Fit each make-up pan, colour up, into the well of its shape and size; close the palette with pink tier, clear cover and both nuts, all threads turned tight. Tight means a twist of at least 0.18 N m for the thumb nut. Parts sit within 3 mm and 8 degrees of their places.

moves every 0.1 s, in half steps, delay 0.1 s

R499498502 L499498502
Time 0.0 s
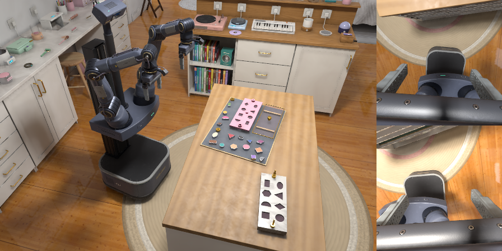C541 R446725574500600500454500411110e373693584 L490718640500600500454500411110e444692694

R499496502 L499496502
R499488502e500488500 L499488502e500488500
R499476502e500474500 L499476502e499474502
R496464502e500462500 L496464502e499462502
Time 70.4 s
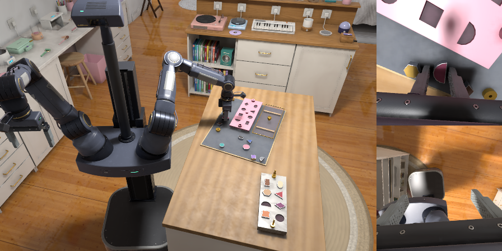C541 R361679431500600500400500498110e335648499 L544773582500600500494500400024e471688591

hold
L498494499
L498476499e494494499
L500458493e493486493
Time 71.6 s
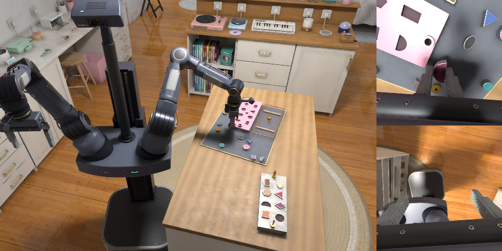C541 R361679431500600500400500498110e335648499 L551762549500600501491501400021e486677581

L518494391500504500500
L518496396500504500500e565492456
L519496394e565498456
L519496394498504499500e565500449
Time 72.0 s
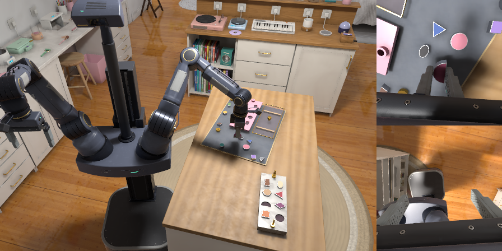C541 R361679431500600500400500498110e335647499 L555761527500600501488501401021e500675571

L517496393e563500440
L516496395500504500500e561504439
L517496393500504500500
L519496394498504499500
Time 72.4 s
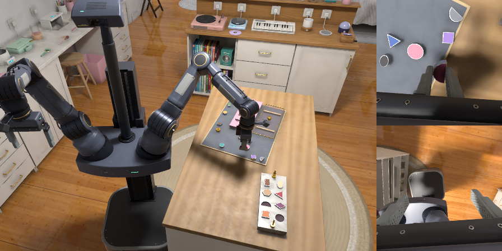C541 R361679431500600500400500498110e335648499 L560761504500600501485501401021e514675558

L518498396498504499500
L517498393498504499500
L517498393500504500500
L517500393500504500500e555540426
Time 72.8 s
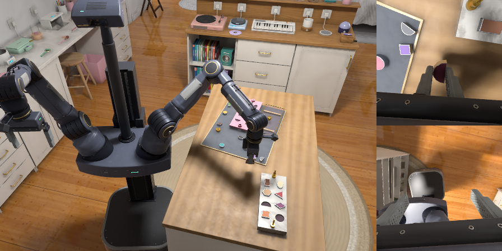C541 R361679431500600500400500498110e335648499 L564761481500600500483500402021e526680543

L517502393498504499500
L518502396498504499500
L517502397
L517504397498504499500
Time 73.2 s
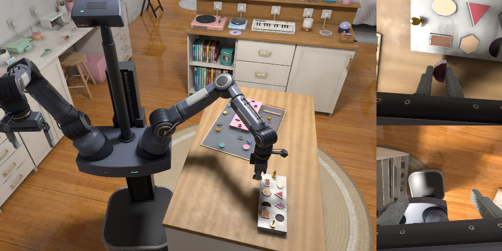C541 R362679431500600500400500498110e335648499 L569761458499600500480500402021e536689525

L515506401
L513508411499504497500
L510512435
L506514464
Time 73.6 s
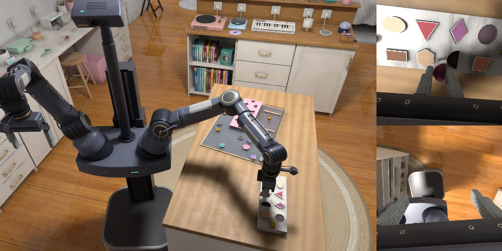C541 R362679431500600500400500498110e335648500 L572763438500600500477500403021e540698507

L504508486
hold
hold
hold
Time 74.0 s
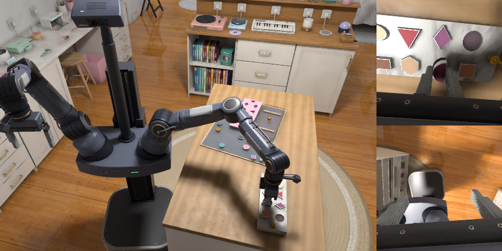C541 R361679431500600500400500498110e335648500 L573765435500600500477500403021e540699505

hold
hold
L497496505
hold
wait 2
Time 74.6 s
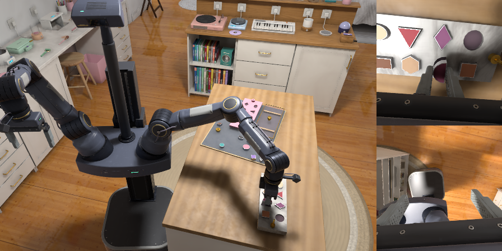C541 R361679431500600500400500498110e335648500 L573765435500600500477500403021e540699506

L498508503
L496520502
L496520502
L499512502
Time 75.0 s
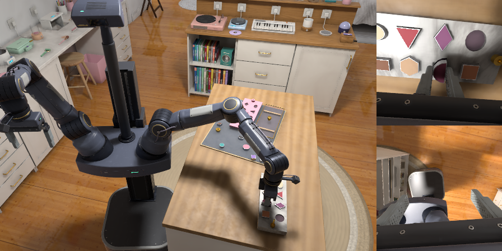C541 R362679431500600500400500498110e335648500 L573768435500600500478500403021e540700506

L499508502
L499508502
hold
hold
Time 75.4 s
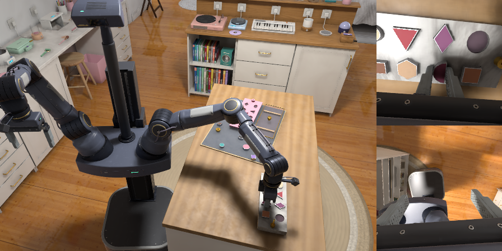C541 R361679431500600500400500498110e335648500 L573770435500600500477500403021e541701506

hold
L496498502500500500510
L496498502500500500506
hold
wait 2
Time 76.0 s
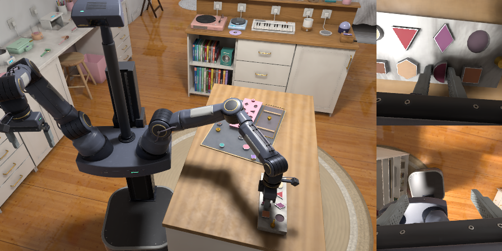C541 R361679431500600500400500498110e335648500 L573770435500600500477500403027e541701506

hold
L499486502
L499468502
L497460520500502500515
L494466555
L493476587498500499500
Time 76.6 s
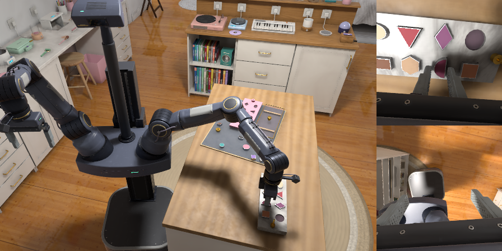C541 R361679431500600500400500498110e335648500 L573764440500600500477500403027e539697511

L493482602499500497500
L491488602499502497500
L489492604
L489494604500502500500
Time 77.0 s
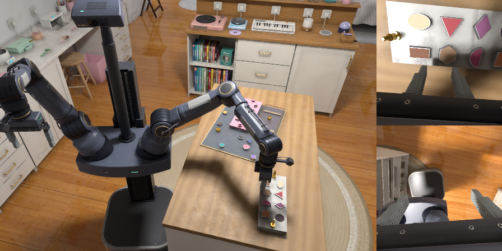C541 R362679431500600500400500498110e335648499 L571762459502600499476500403042e534687530

L491494605
L491496605501502498500
L491498605499502497500
L490500607e454482575
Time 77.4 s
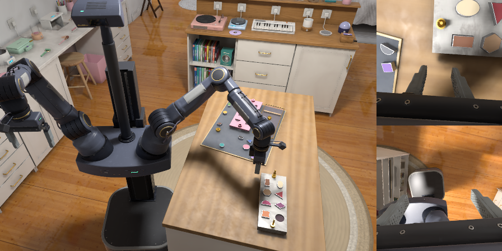C541 R362679431500600500400500498110e335648499 L569761481503600500474500403042e525680546

L491500605e453488572
L492504603501502498500e450490565
L491506602499502497500e449492563
L492508601e451498559
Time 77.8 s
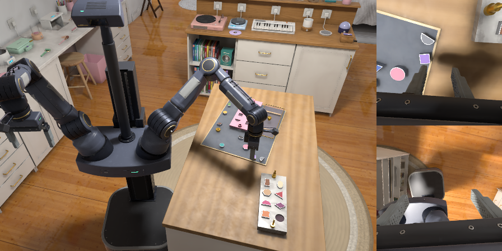C541 R361679431500600500400500498110e335648499 L567762503505600499473500404042e514678561

L491510594e456502552
L492514573501500498500e466508540
L495518549e481508526
L498516522500502500500e495506511
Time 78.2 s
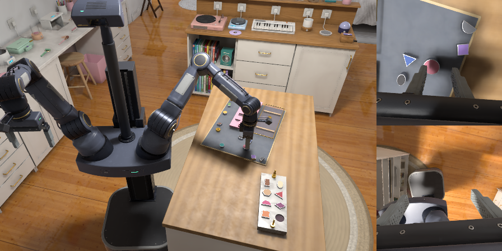C541 R361679431500600500400500498110e335648499 L565765520506600498473500404042e506679570

Le501504503
hold
hold
hold
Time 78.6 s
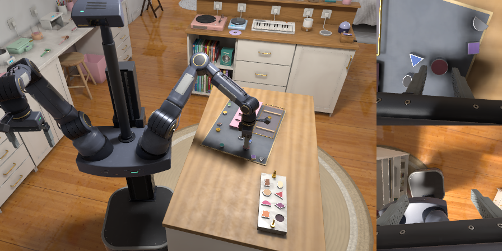C541 R361679431500600500400500498110e335648499 L565766522506600498472500404042e506679570

hold
hold
L498500499
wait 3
L497516501
L497532501
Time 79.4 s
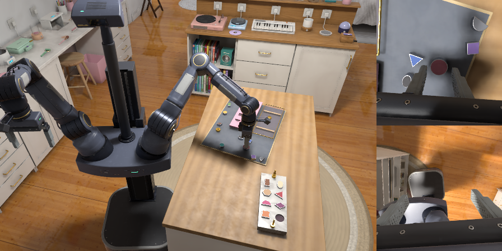C541 R361679431500600500400500498110e335648499 L565768522506600498473500404042e507680570

L497532501
L499522502
L499510502
hold
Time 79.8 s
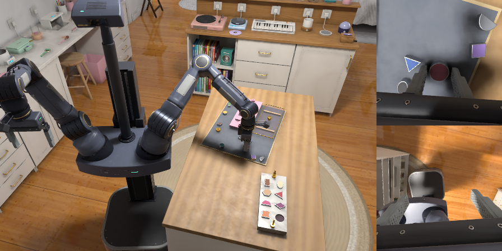C541 R361679431500600500400500498110e335648499 L565773522505600498473500404042e509682570

hold
L498498499500500500460
L498498499500500500460
L499500502500500500460
L499500502
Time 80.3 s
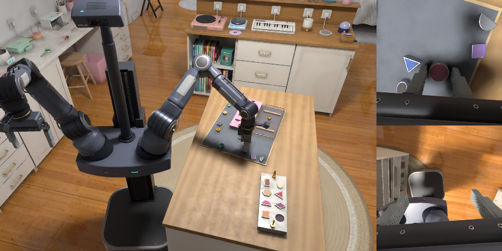C541 R361679431500600500400500498110e335648499 L565773522505600498472500404034e509682570

L499498502500500500466
hold
L498494499
L498476499
L499458494
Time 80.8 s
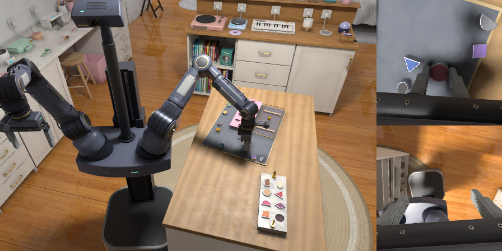C541 R361679431500600500400500498110e335648499 L565772522505600498472500404033e508681570

L504454463
L510460426500502500500
L515474403500504500500e546500449
L516482395500506500500e555508442
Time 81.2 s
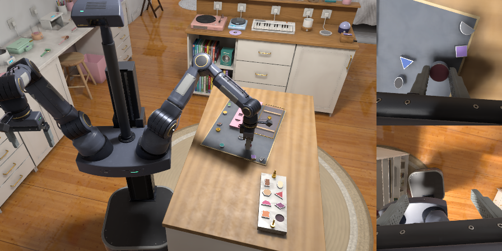C541 R361679431500600500400500498110e335648499 L567764511505600498472500404033e513678562

L515486392e556512436
L515488392499504497500e554514432
L516492395499504497500
L515492392498506499500
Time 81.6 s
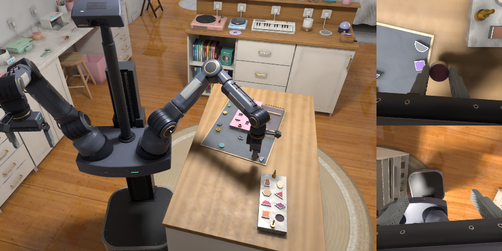C541 R362679431500600500400500498110e335648499 L571761488506600498468500405033e525681548

L515494392
L516494395500504500500
L515496392500506500500
L515498392
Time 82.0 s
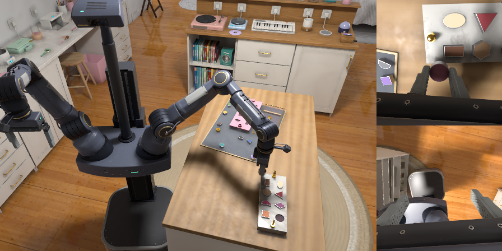C541 R362679431500600500400500498110e335648499 L575761465505600498465500406033e535688530

L514498394499504497500
L515498392499506497500
L516500395
L515504396498504499500
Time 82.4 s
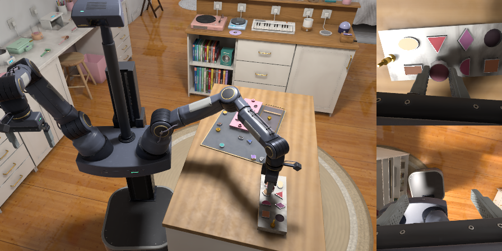C541 R362679431500600500400500498110e335648499 L579761442505600498462500408033e540697509

L514506398498504499500
L512510409498504499500
L510514435499504497500
L506516464
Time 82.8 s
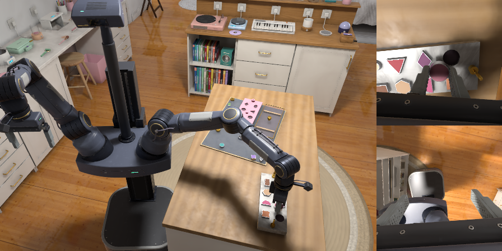C541 R362679431500600500400500498110e335648500 L583763421505600498459500409033e537707487

L504510486
hold
hold
hold
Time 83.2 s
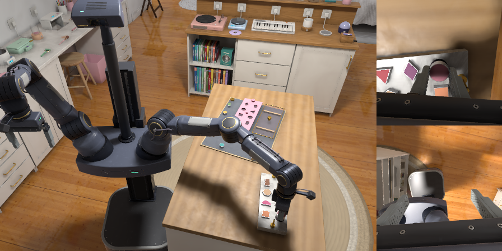C541 R361679431500600500400500498110e335648500 L584765418506600498459500409033e536708484

hold
hold
L498496503
hold
L498496503
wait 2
L496510502
L496520502
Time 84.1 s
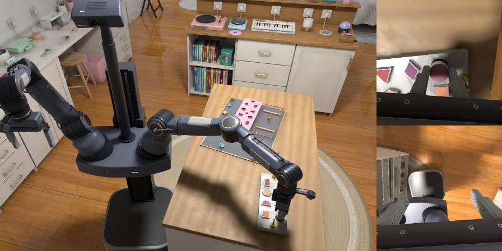C541 R361679431500600500400500498110e335648500 L584765418506600498459500409033e537708485

L496520502
L499510502
L499506502
L498506503
